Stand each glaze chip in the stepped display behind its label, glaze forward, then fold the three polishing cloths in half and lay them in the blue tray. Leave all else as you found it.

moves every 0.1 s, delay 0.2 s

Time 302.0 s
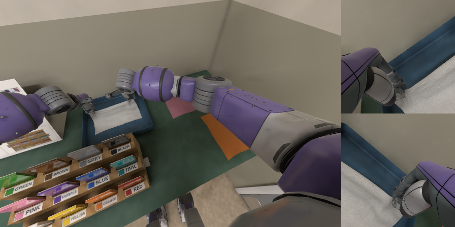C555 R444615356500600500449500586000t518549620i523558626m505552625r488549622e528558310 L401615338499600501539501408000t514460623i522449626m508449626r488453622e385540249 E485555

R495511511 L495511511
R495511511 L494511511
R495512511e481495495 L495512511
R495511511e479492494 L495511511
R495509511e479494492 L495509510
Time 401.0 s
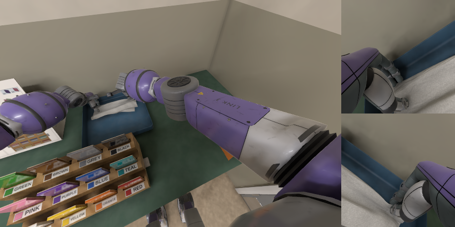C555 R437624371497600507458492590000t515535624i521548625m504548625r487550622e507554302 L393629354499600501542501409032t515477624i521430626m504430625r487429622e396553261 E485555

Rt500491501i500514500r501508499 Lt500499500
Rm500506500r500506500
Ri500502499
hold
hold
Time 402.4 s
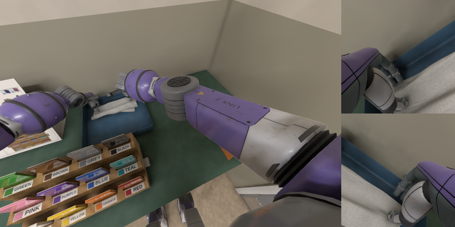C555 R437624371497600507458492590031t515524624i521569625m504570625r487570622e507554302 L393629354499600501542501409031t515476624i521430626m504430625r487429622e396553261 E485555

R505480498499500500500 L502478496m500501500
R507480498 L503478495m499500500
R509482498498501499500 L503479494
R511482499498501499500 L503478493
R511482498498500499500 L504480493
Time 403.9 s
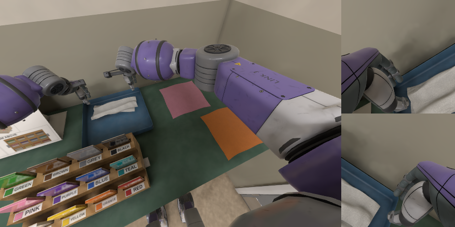C555 R448601369499600502459498591031t515524624i521570625m504570625r487570622e527541316 L397604347499600501542501409032t515476625i521430626m504430625r487429622e387542252 E485555

R491520499 L498517506i500506500m500505500
R490521499 L497519507500501500500t500496499m500501500
R491522499500500500500 L496520508t500492498i499504499m500502499
R490522499 L496520508t499500500i499500500m500501500
R490523499 L497521507t500502500i500499500
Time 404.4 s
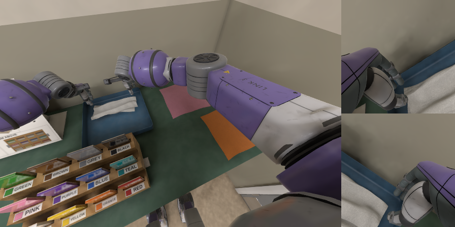C555 R444610368499600502459498591032t515523624i521570625m504571625r487571622e522545313 L396611350499600501541501409019t515469624i521437626m504435625r487435622e389545255 E485555

R491523499500500500500 L497520506t500504501
R494522499 L498520504
R497520500 L499518502e505505505
R499518500 L501515500500501500500
R500513500500500500500 L500510500
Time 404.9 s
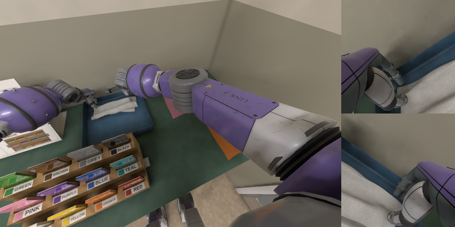C555 R440622368499600501459499591032t515523624i521570625m504571625r487571622e512551306 L394623353499600501541501409019t515470625i521436625m504436625r487435622e394550259 E485555

R500507500
L500502500
hold
hold
hold
R500501500 L500502500
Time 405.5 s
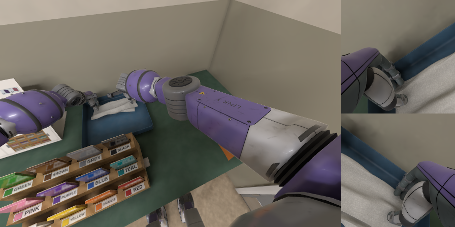C555 R439626368499600501459499591032t515523624i521570625m504571625r487571622e508554303 L394626353499600501540501409019t515470625i521436625m504436625r487435622e395551260 E485555

R500503500 L500504500
R500504500 L500504500
R500504500 L500504500
R500504500 L500504500
R500504500 L500504500
R500504500 L500504500
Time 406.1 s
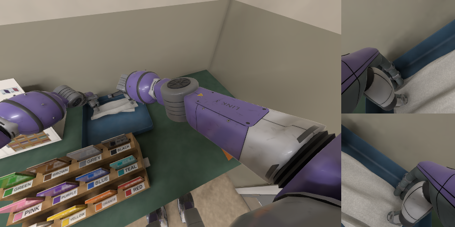C555 R439628368499600501459499591032t515523624i521570625m504571625r487571622e507555302 L394628353499600501540501409019t515470625i521436625m504436625r487435622e395552260 E485555

R500505500 L500505500
hold
R500504500 Lm501500500
hold
Rt501500500
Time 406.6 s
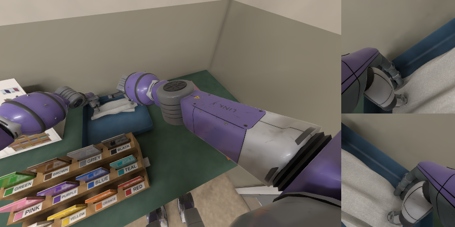C555 R439629368499600501459499591032t515523624i521570625m504571625r487571622e504555300 L394629354499600501540501409019t515470625i521436625m504436625r487435622e396553261 E485555

L499505500t501499500
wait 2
Rt501502500i500498500m500497500r500496500 Lt501496500i500503500m499502501r500504500
Rt500504500i500495500m500495500r500494500 Lt501494500i500505500m499504501r500506500
Rm500495500 Li500505500m500504500r500506500
Ri500495500m500495500r500494500 Lt500494500i500506500m500505500r500506500
Rt501504500i500495500m500495500r500494500 Lt500494500i500506500m500505500r500506500
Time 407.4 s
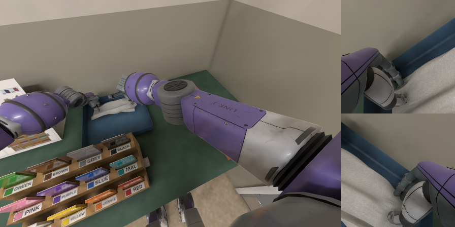C555 R439628368499600501459499591029t515524624i521569625m504568625r487568622e504555301 L394629354499600501540501409015t515469625i521438626m504438625r487438622e396553261 E485555

Ri500495500m500495500r500494500 Lt500494500i500506500m500505500r500506500
Rt501504500i500495500m500495500r500494500 L499505499t501493500i500507500m500505500r500506500
Rt500504500i500495500m500495500r500494500 Lt501492499i500507499m500505500r500506499
Rt500504500i500495500m500495500r500494500 Lt501496499i500507498m500506500r500505499
Rt500505500i500494500m500495500r500494499 Li499503499m500506499
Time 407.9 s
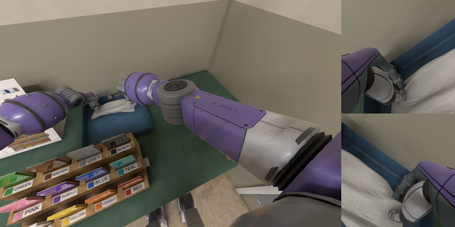C555 R439628368499600501459499591018t515528624i521561625m504561625r487559622e504555301 L394628354500600501540501408003t514464626i521446626m504445626r487448622e396553261 E485555

R501503501t500505500i500494500m500495500r500494499 Lt500495498i499503499r500502500
Rt501506500i500494500m500495500r500494500 Lt501488496i499506498m500502498
R501504501t501505500i500493499m500495500 Lt501482495i499509497m501503498
Rt501502500i500492498m500494500 Lt502479493i499511496m501504497
Rt500502499m500494499
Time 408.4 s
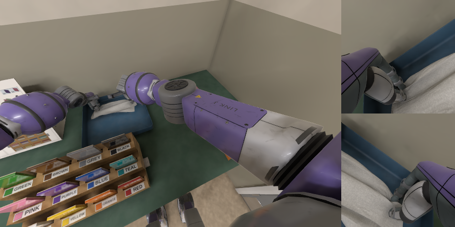C555 R439628368499600501459499591009t514530625i521555626m504554626r487550622e505555301 L394628354500600501540501408000t515464626i521448626m503449626r487453621e396553261 E485555

Rt500509498m500498499
Rt501516496i499494498m500498498
Rt501521495i499491497m501497498 Lm500505498
Rt502520494
Ri499491496m501496498
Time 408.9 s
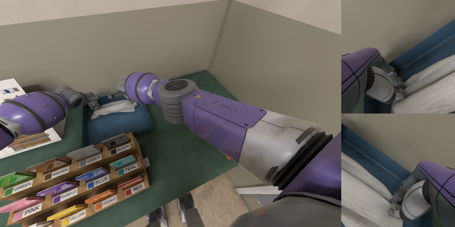C555 R439628368499600501459499591002t515532625i521549625m504550625r487547622e505555301 L394628354500600502540502409000t515462625i521449626m504448625r487453621e396553261 E485555

hold
L499506498
hold
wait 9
R501499500 L500501497
R502495498 L500497495
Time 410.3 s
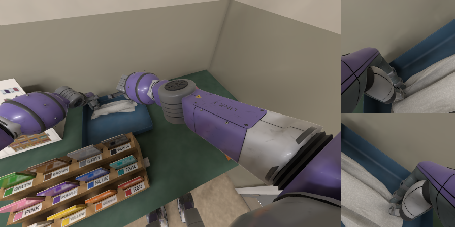C555 R439628368499600501459499591001t516534625i522550625m505550625r487547622e505555301 L394628354500600502540502409000t515462625i521449626m504448626r487453621e396553261 E485555

R502491497 L500492496
R502488497m500495498 L501488496
R502488497 L502487496
R502489497 L502488496500499500500
R501488497 L501489496
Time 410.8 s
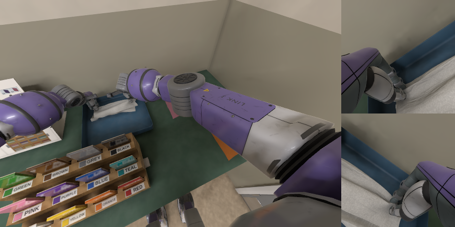C555 R440624366499600501459498591001t515534625i522549625m505550625r487547622e512553306 L394625352499600501540501409000t515462625i521449626m504448626r487453621e393551258 E485555

R502488497 L501489496
R501490497 L502489496
R501491498 L501490497
R500495498 L500495498
hold
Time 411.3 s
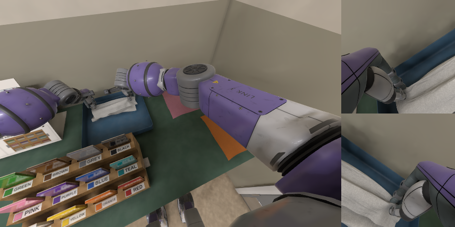C555 R441618365499600501459498591001t515534625i522549625m504550625r487547622e517549309 L395618349499600501541501409000t515462625i521449626m504448626r487453621e391548256 E485555

hold
R501500500
hold
R500499500 L501498499
R501494499 L501493498
R501488497 L501488496
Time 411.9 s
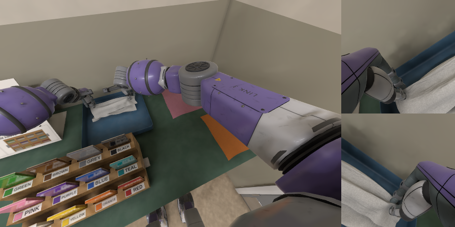C555 R441616364499600501459499591001t515534625i522549625m504550625r487547622e518549310 L395617349499600501541501409000t515462625i521449626m504448626r487453621e390548255 E485555

R502484496 L502484494
R501483496 L502481494e494488494
R502482496 L502481494
R502482496500500499500 L502481494500501500500
R502483495 L503482494
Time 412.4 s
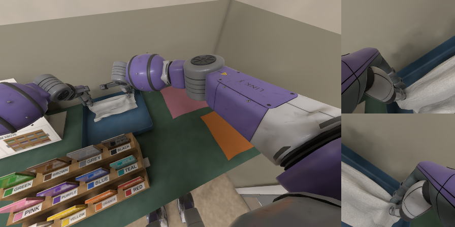C555 R442610363499600501459498591001t515534625i522549625m504550625r487547622e521545313 L396610347499600501541501409000t515462625i521449626m504448626r487453621e388544253 E485555

R502482495500500500500 L502481493
R502482495 L503482492
R503483494 L503483491
R504484492 L504484490
R504485490 L505485488
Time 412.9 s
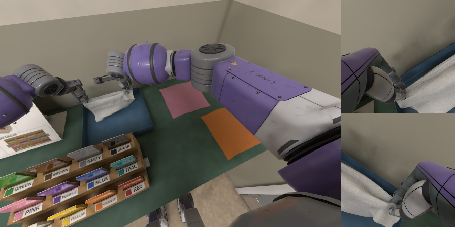C555 R443600360499600502459498591001t515534625i522549625m504550625r487547622e525540315 L398600343499600501540502409000t515462625i521449626m504448626r487453621e385540249 E485555

R504485490 L506486488
R504485490 L505486488
R505486490 L505486487
R505487490 L505487487
R504489491 L505489489
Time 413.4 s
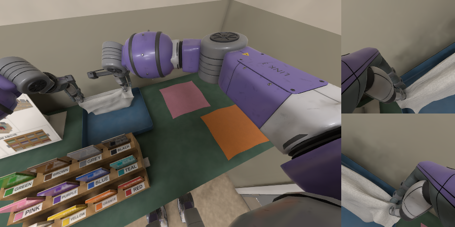C555 R445591355499600502459498591001t515534625i522549625m504550625r487547622e529535317 L401591337499600501540502409000t515462625i521449626m504448626r487453621e382537243 E485555

R503491494 L503492492
L501495497
R500499499
L500500500
hold
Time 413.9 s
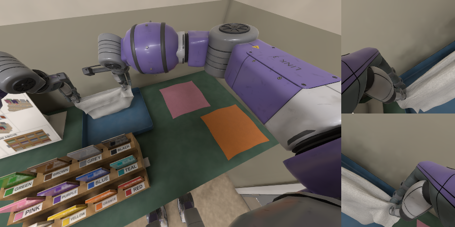C555 R447586351500600502459498591001t515534625i522549625m504550625r487547622e532532318 L403586332499600501540502409000t515462625i521449626m504448626r487453621e380535240 E485555

hold
hold
hold
hold
hold
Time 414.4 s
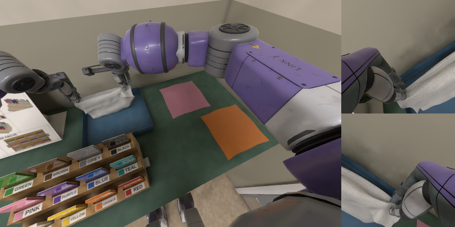C555 R447586351500600502459498591001t515534625i522549625m504550625r487547622e532532318 L403586332499600501540501409000t515462625i521449626m504448626r487453621e380535240 E485555

hold
hold
hold
hold
hold
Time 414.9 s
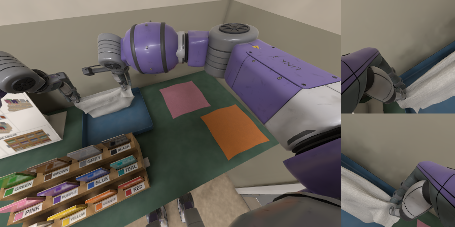C555 R447586351500600502459498591001t515534625i522549625m504550625r487547622e532532318 L403586332499600501540501409000t515462625i521449626m504448626r487453621e380535240 E485555

hold
hold
hold
hold
hold
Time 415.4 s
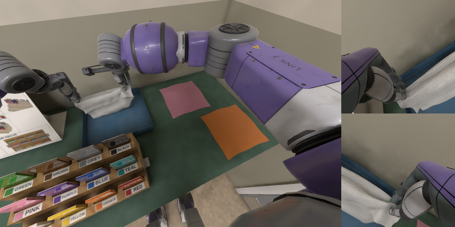C555 R447586351500600502459498591001t515534625i522549625m504550625r487547622e532532318 L403586332499600501540501409000t515462625i521449626m504448626r487453621e380535240 E485555

hold
R497503506 L497501506e501497504
R495505511 L495502511
R494507513 L494502514
R494507514 L493502515
R493507514 L493502515
R493507514 L494502514
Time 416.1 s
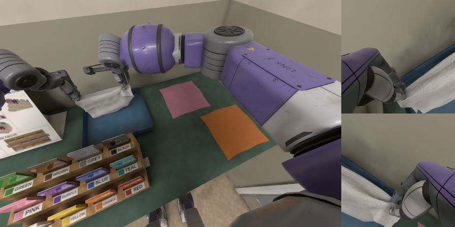C555 R445588355500600501459499591001t515534625i522549625m504550625r487547622e530533317 L401587336499600501540501409000t515462625i521449626m504448626r487453621e381534243 E485555

R493507513 L494502514
R494507514 L494503514
R494508513 L494505513
R494510512 L495508511
R496513508501500501500 L496512507
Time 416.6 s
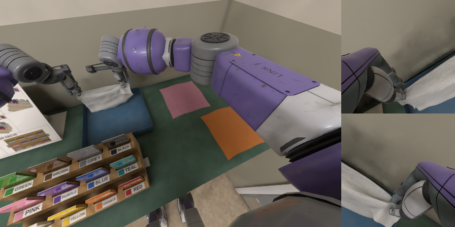C555 R441592363500600501459499591001t515534625i522549625m504550625r487547622e523535315 L397588344500600501540501409000t515462625i521449626m504448626r487453621e384536249 E485555

R498515504 L498515503
R499516503 L500516500
R500516501 L501515498
R502516496 L503513494
R503513492 L505510490501499500500e496500493
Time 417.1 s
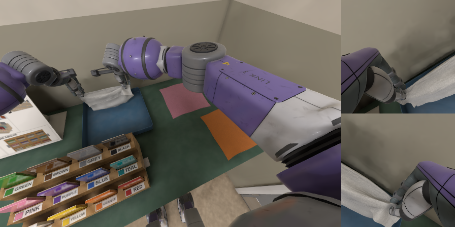C555 R439599367499600502459498591001t515534625i522549625m504550625r487547622e518539313 L396594347499600501540501409000t515462625i521449626m504448626r487453621e386539251 E485555

R505511490 L505509487
R506511488 L505509487500500500500
R505510488 L505509489
R505511488 L505510488
R506510488 L506510488
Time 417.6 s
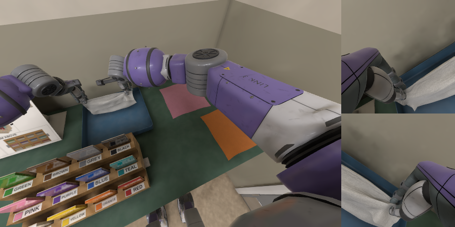C555 R441606362499600502459497591001t515534625i522549625m504550626r487547622e522543313 L398600342499600502541502409000t515462625i521449626m504448626r487453621e384540247 E485555

R506510487 L505509488
R506510488 L505509487
R505509488 L505508488
R506509487 L505509488
R506509487 L505509488
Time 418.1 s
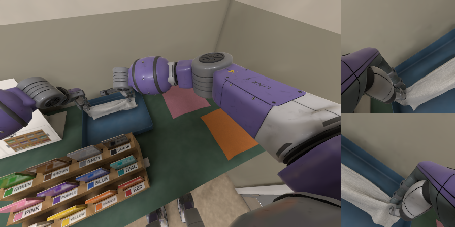C555 R444611356499600502459497591001t515534625i522549625m504550626r487547622e526545314 L401605335499600502541502409000t515462625i521449626m504448626r487453621e383542243 E485555

R506509488 L506508488
R505508490 L505507489
R503505494 L502504494
hold
hold
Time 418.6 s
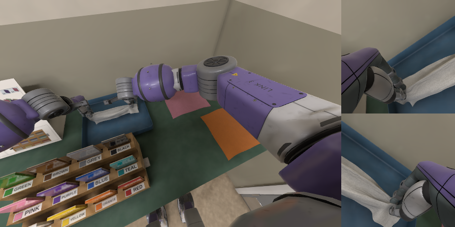C555 R447616349499600502459498591001t515534625i522549625m504550626r487547622e530548315 L404610329499600502541502409000t515462625i521449626m504448626r487453621e382543239 E485555

hold
R501501497 L502503496
R502503494 L503507492
R503505493 L503508491
R503505493499500499500 L504507491
R503505493 L504508491
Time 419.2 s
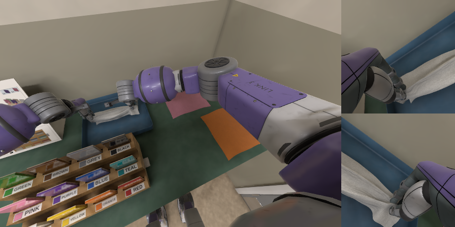C555 R448617347499600502459498591001t515534625i522549625m504550626r487547622e531549315 L405612326499600501541502409000t515462625i521449626m504448626r487453621e381544238 E485555

R503505493 L504508490
R504505493 L504507491
R504505493 L504509491
R503506493 L504509491
R502506493 L504509492499501500500
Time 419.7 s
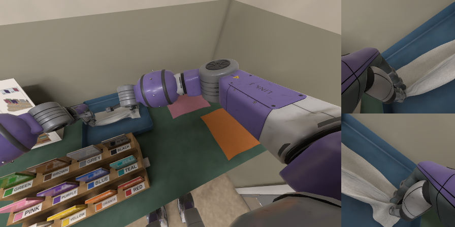C555 R450620343500600501459499591001t515534625i522549625m504550625r487547622e533550314 L407616321499600502541502409000t515462625i521449626m504448626r487453621e381545235 E485555

R503505494 L504509492e500500499
R503505493 L504510492500500500500e500500499
R503506493e503507498 L503509493
R503506495 L503509493
R501503498 L502504496
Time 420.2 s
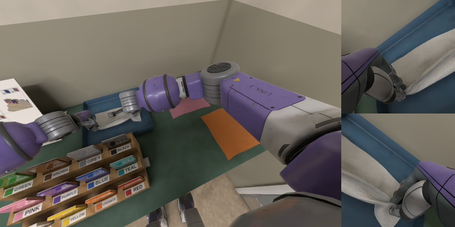C555 R451623340500600501459499591001t515534625i522549625m504550625r487547622e534552314 L409621317499600501540501409000t515462625i521449626m504448626r487453621e381546234 E485555

R500500499
hold
R500500500
Rm500496498 Li499510496
Rt501511496i499498499m500501499r500505500 Lt501488496i499503499m500500499r500494501
Rt500499499i500512501m500512500r500511500 Lt501503498i500489501m500490499r499484501
Rt500491500i499514500m500515500r500519501 Lt500513499i500484500m500484500r499481500
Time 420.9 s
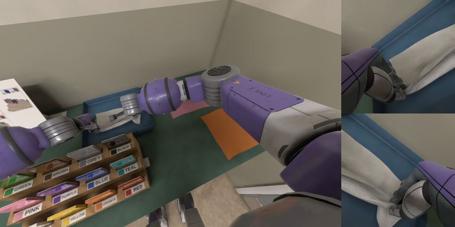C555 R452625338500600501459499591001t515534625i522549625m504550625r487547622e535554314 L410623315499600501541501409000t515462625i521449626m504448626r487453621e381547233 E485555

Rt500487501i500518501m500514500r500514500 Lt500517500i500482500m501486500r501487500
Ri500513500m500510500r501509499 Lt500513500i500488498m500491500r501491499
Rt500496500i500507500r500506499 Lt500505500i500495499r501494500
Rr500505500
hold
